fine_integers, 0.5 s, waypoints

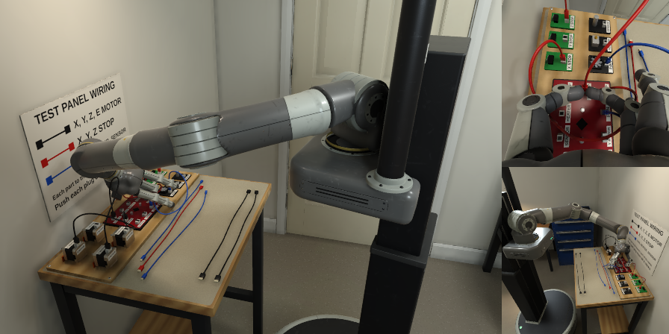R 677 98 46, 7 -67 -74, -97 -21 9, 2, tips 0 -15 159, 30 94 176, 0 11 161, -30 95 176. Base. Camera -155 898 694, 43 -78 -45, -88 -48 -1
67712,9821,4618,19924,-15604,6806,214,0,-1465,15896,3035,9447,17608,0,1079,16082,-3034,9464,17638,0,0,0

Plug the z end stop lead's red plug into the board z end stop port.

67808,9646,4218,19926,-15606,6828,51,0,-637,15435,3034,9491,17623,0,9,15471,-3034,9366,17666,0,3,1
